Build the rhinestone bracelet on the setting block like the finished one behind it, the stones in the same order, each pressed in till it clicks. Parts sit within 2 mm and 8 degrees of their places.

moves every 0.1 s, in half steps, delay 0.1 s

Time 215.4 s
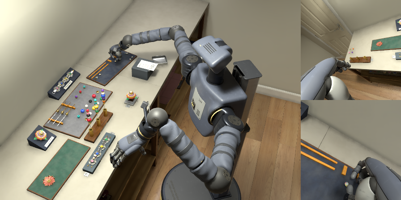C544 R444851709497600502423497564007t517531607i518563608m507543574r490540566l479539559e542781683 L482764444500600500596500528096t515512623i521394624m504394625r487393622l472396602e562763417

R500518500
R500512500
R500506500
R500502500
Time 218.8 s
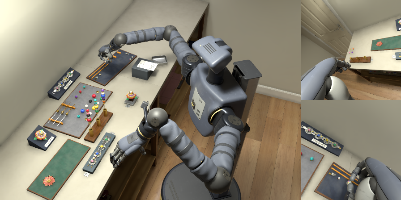C544 R434818659497600502416496553001t518535606i519556608m507545564r490542558l479541553e529780680 L482764444500600500596500528096t515512623i521394624m504394625r487393622l472396602e562762417

R472472398500494500500
R474476397500494500500e432486462
R474478397500494500500e432478457
R476478396500494500500
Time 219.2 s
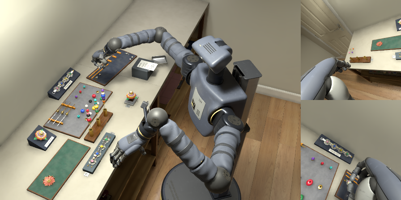C544 R428812636497600502413496549001t518535606i519556608m507545564r490542558l479541553e515778673 L482764444500600500596500528096t515512623i521394624m504394625r487393622l472396602e562762417

R478478395500494500500
R481480393500494500500
R484480394498494501500
R487478395
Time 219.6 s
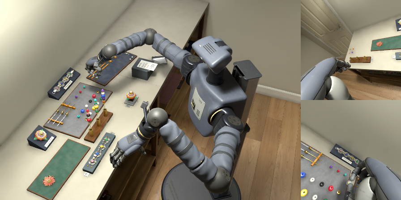C544 R423807613497600502411496545001t518535606i519556608m507545564r490542558l479541553e500774661 L482764444500600500596500528096t515512623i521394624m504394625r487393622l472396602e562763417

R489476394500496500500t501503499i501497498r500501499e446476431
R490474393500494500500t500502499i500498499m500500501r500501500
R493474394m500499502r500500501l500500501
R497476394500498500500t500502499m500499503r500499502l500500502
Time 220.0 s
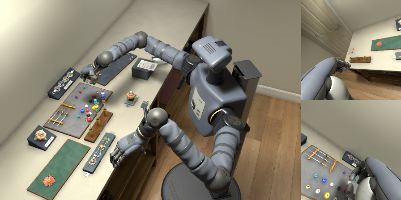C544 R420802590497600502409496542001t518534606i519556608m507545564r490542558l479541552e488770646 L482764444500600500596500528096t515512623i521394624m504394625r487393622l472396602e562763417

R499478394500496500500
R501480393e469480413
R504484394500498500500e474480410
R507490392500498500500e480486409
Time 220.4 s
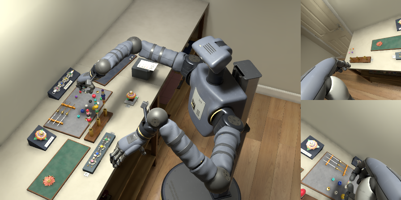C544 R420797566497600502409497540000t518535606i518556608m507544567r490541560l478541554e479766627 L482764444500600500596500528096t515512623i521394624m504394625r487393622l472396602e562763417

R509498391498496501500e485492410
R514510395e489494410
R520524399
R524542408500498500500
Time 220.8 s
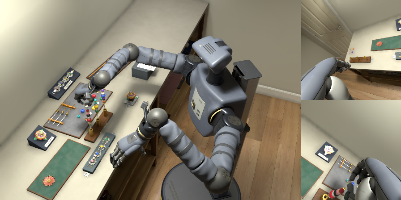C544 R422797543497600501408497539000t518535606i518556608m507544567r490541560l478541554e476764607 L482764443500600500596500528096t515512623i521394624m504394625r487393622l472396602e562763417

R528562420
R529580437
R530590452e499540465
R532596465
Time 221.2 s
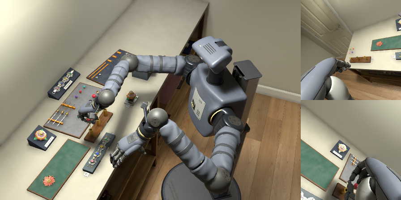C544 R428810525497600502408497538000t518535606i518556608m507544567r490541560l478541554e475770592 L482764443500600500596500528096t515512623i521394624m504394625r487393622l472396602e562763417

R532600473
R529600481500498500500
R523592489
R517576494e503538496
